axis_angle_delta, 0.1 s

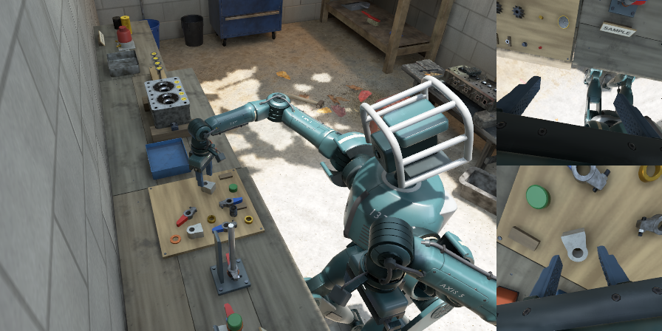R 486 -431 874, -1 1 -100, 65 76 0, 54. L 329 332 1155, 0 0 -100, 0 -100 0, 110. Base. Camera 642 637 1844, -22 -73 -65, -96 29 0

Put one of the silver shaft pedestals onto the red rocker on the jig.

right position: 0.1 -0.4 -0.4; rotation: -0.69 -0.49 0.54 0.8
left position: 0.0 0.0 0.0
base: 0.0 0.0 0.0
